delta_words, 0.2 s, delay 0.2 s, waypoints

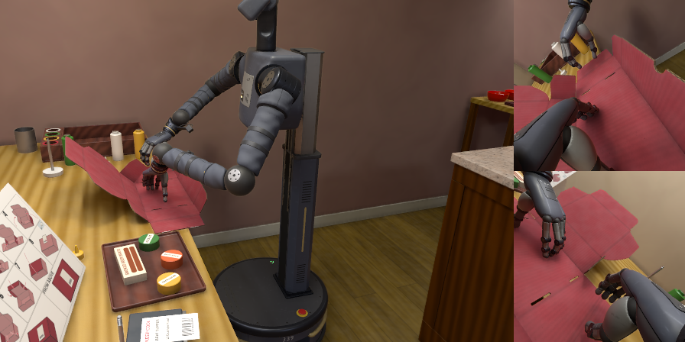R -414 646 1688, -18 97 -18, -71 -25 -65, 46, tips 15 16 125, 21 78 125, 4 77 125, -13 78 122, -27 80 109. L -347 685 1471, -2 100 1, 50 2 -87, 96, tips 15 11 122, 21 -106 124, 4 -106 125, -13 -107 122, -28 -103 103. Base. Camera 1480, 1 37 93, 100 -2 0

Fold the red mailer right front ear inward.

R right 35 down 18 away 42 tipnear 6 ccw 5 tipleft 6 open 1t500500500i500500500m500501500r500500500l500500500 L right 3 down 13 near 4 tipnear 1 tipright 1 close 9t498496500i500501500m501509502r500501500l500499500 B500500500
